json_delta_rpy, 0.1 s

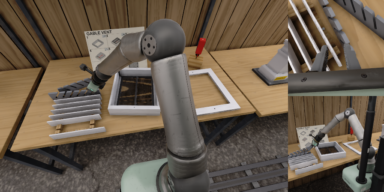R 563 353 127, 34 52 -78, 90 -43 11, 30. Base. Camera 7 137 695, 62 -10 -78, -17 -99 0

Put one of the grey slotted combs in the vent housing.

{"arm": {"position": {"x": 8.5, "y": 25.4, "z": -2.0}, "rotation": {"roll": 0.8, "pitch": -2.1, "yaw": 5.2}}}
